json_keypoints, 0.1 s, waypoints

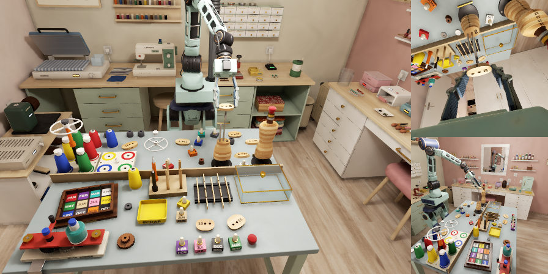R 560 119 1200, 63 0 -78, 0 100 0, 65. Base. Camera 1506 -72 1683, -82 9 -57, 9 100 3
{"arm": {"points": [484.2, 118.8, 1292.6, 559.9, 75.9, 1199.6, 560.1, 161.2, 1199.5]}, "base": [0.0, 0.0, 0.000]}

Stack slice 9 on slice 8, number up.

{"arm": {"points": [483.4, 117.5, 1287.2, 559.2, 78.8, 1194.2, 559.3, 156.7, 1194.4]}, "base": [-0.1, 0.0, 0.000]}
